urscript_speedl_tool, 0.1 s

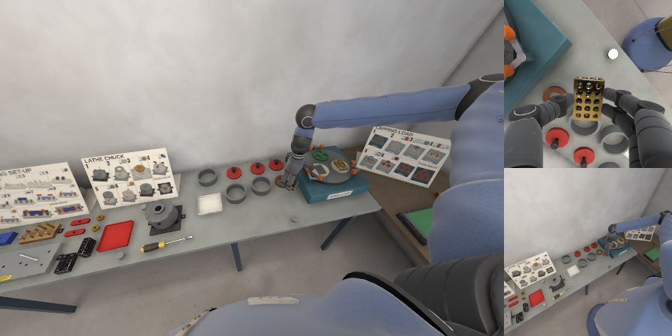R 194 669 544, -1 100 1, -59 0 -81, 45, tips 0 -34 176, 15 33 178, -15 33 178. Base. Head -12 46. Camera 857, 0 72 69, 100 0 0

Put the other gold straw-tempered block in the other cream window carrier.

speedl(in_tool([0.063, -0.223, -0.062, -0.03, 0.00, 0.64]), a=5)
rq_move(205)
set_thumb([0.000, 0.000, 0.000])
set_index([0.000, 0.000, 0.000])
set_middle([0.000, 0.000, 0.000])
set_base([0.000, 0.000, 0.00])
set_head([0.00, 0.00])
